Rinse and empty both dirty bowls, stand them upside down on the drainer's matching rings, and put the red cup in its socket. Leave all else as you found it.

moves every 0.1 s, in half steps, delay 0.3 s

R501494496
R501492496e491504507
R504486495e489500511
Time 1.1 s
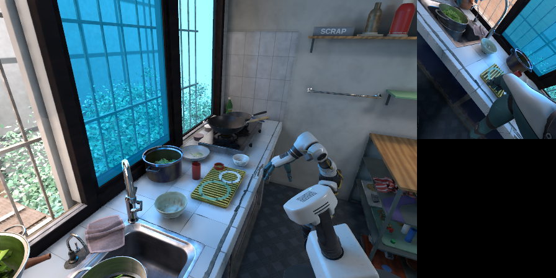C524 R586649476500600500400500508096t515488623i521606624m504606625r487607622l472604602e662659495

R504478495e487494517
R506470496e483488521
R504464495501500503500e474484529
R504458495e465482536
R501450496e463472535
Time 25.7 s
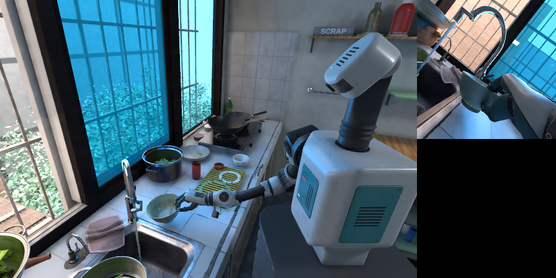C524 R471679454435576510425434511000t515541622i524556624m506557624r490543556l478542551e595637457

hold
hold
hold
B498502498
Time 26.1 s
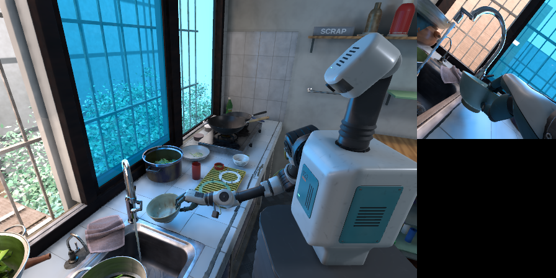C524 R471678454435576510425434511000t516541622i523556624m506557624r490543556l478542551e595637457

B491509493
B483520486
B476529481
B473533478
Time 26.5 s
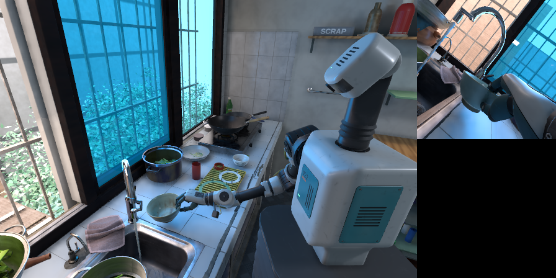C524 R471678454435576510425435511000t516541622i523556624m506557624r490543556l478542551e596637457

B474530480
B480523484
B490512491
hold
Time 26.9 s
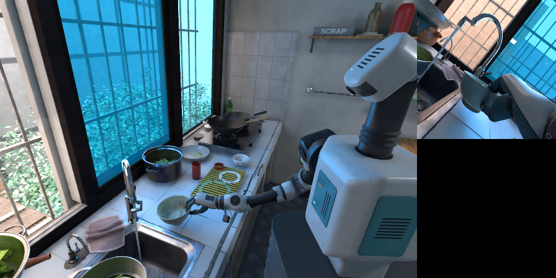C524 R486678448436575513426434515000t516541622i523556624m506557624r490543556l478542551e610637445

hold
hold
hold
hold
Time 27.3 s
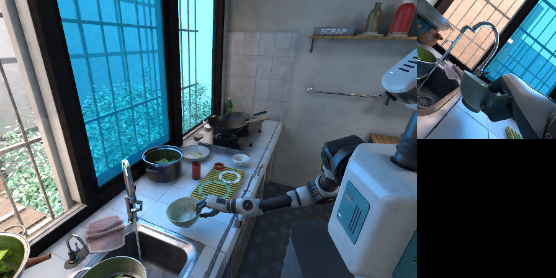C524 R493678445436575515427434517000t516541622i523556624m506557624r490543556l478542551e617637438

hold
R500492496
hold
hold
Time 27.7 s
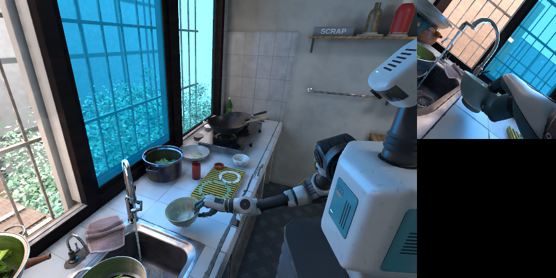C524 R493678446436576515426435517000t516541622i523556624m506557624r490543556l478542551e617637438

hold
Rt504514495m499492496
R497488488500508504500t504518492i499491496m499490494
R493486484500514504500t504520491m499489494
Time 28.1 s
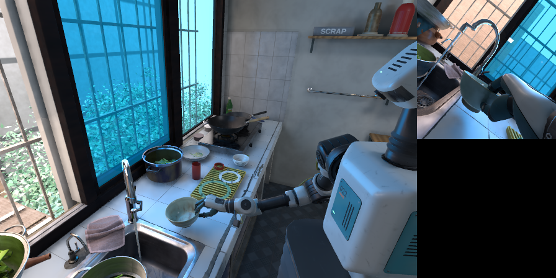C524 R493678445436575515426434517000t516541622i523556624m506557624r490543556l478542551e617637438

R490482478498518501500t504521491i498490496
R492482477498516496500m499489494
R492482477498516496500
R493484479500512496500
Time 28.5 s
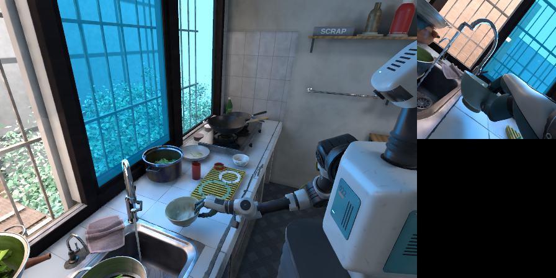C524 R493678444436575518428434521000t516541622i523556624m506556624r490543556l478542551e617640434

R491484480499502494500
R491484480500490491500
R491482480500482491500
R490482478500478491500
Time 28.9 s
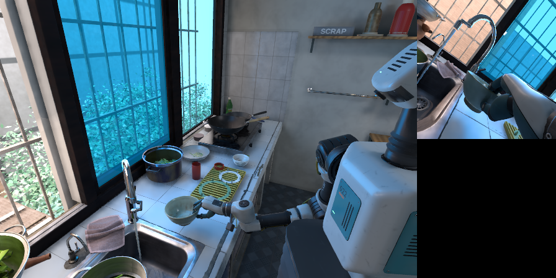C524 R491675441441577523429436530000t517542622i522556624m505555624r490543556l478542551e616647419

R487482477502470495500
R486484474504462498500
R488484475503458503500
R490486474502458505500
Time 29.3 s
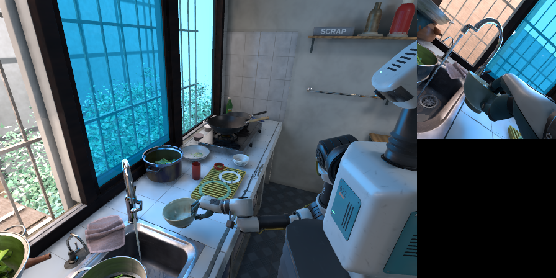C524 R490673437444581516422442523000t517542622i522556624m505555624r490543556l478542551e614649415

R495490478500460509500
R496492482499464512500
R497492484497468512500
R471494476498476510500
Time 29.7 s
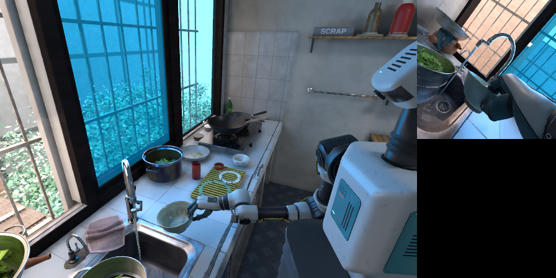C524 R487671432442581502419442500000t517542622i522556624m505555624r490543556l478542551e614647422

R438496465497484508500t502520491i499488495m500491495
R409494454496490506500
R401494451
R406494453
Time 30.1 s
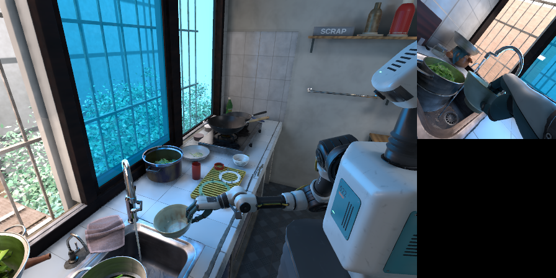C524 R485671428438577488425436484000t517542622i522556624m505555624r490543556l478542551e612642432

R419494458501500502500
R437494467
R452494476
R472494482
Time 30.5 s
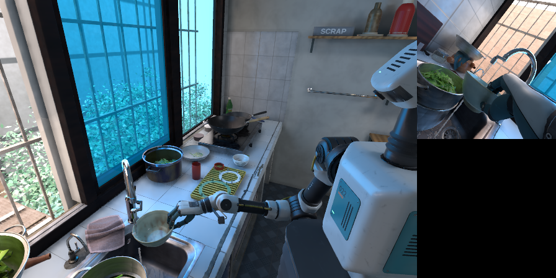C524 R466671419437576484427435481000t516542622i524556624m505556624r490543556l478542551e593650420

R490492483
R501492484
R504492485
R506494489
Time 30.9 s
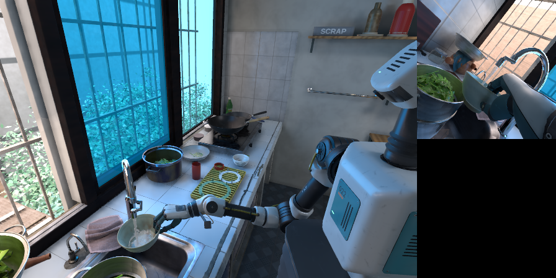C524 R455671414437576484427435481000t516542622i524556624m505556624r490543556l478542551e581651412

R505494491
R506494495
R506494495
R510494498499498503500
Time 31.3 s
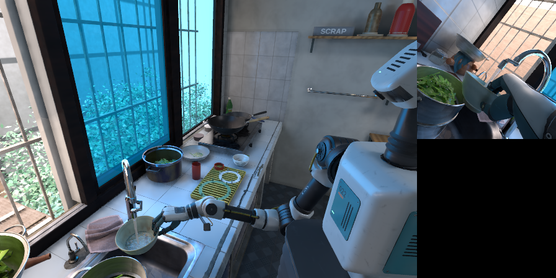C524 R455671411437576484427435481000t516542622i524556624m505556624r490543556l478542551e581651410

R512494501
R513494505499500503500
R511494506
R510492507
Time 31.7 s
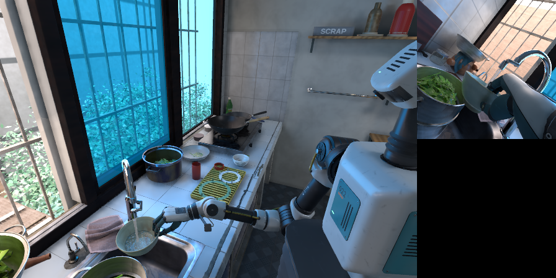C524 R456671410437576484427435481000t516541622i524556624m505556624r490543556l478542551e582651409

R509492509
R505494511
R503494512
R500494509
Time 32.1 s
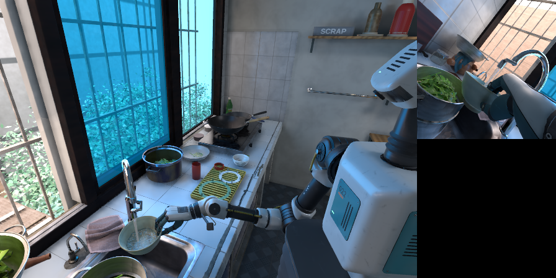C524 R458671412437576483427435481000t516541622i524556624m505556624r490543556l478542551e584651412

R497492508
R495492509
R493492508t502521490i498490496m500490495
R492492506
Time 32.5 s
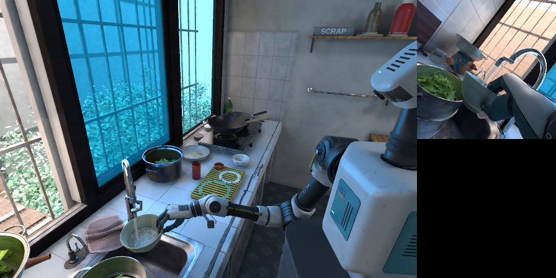C524 R458671415437576483427435481000t516541622i524556624m505556624r490543556l478542551e584651414

R492494502
R491494500
R490492498
hold
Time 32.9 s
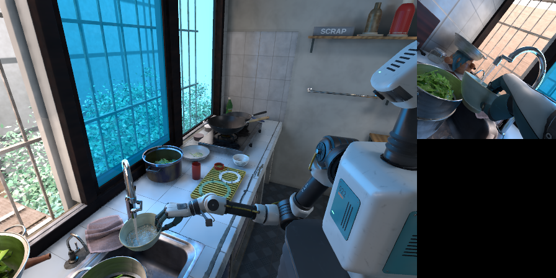C524 R456671417437576483427435481000t516541622i524556624m506556624r490543556l478542551e583650416

Rt504521491m500488494
R503494497
hold
hold
